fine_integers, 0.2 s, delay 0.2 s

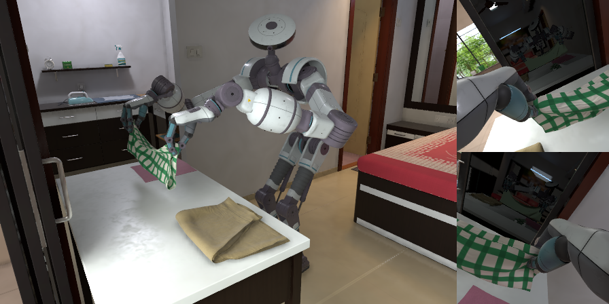R 911 -35 1079, 33 11 -94, 94 0 33, 0, tips 21 49 154, 30 65 156, 5 61 154. L 900 415 1092, 35 -15 -93, -94 0 -35, 0, tips 20 -48 154, 31 -64 155, 8 -61 155. Base. Camera 1290 1363 1394, -51 -81 -30, -84 54 -3
91097,-3518,107934,20571,20983,4683,0,2104,4931,15419,2980,6467,15553,497,6064,15373,90024,41492,109180,-20540,21152,-5335,0,1959,-4843,15390,3124,-6385,15531,775,-6130,15489,0,0,0

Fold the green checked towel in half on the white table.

91027,-3718,106736,20517,20937,4763,0,2567,8876,13571,2842,3684,14259,664,5077,14792,90027,41613,107995,-20623,21053,-5323,0,2557,-8691,13582,2802,-3852,14279,699,-4990,14799,6,3,-1
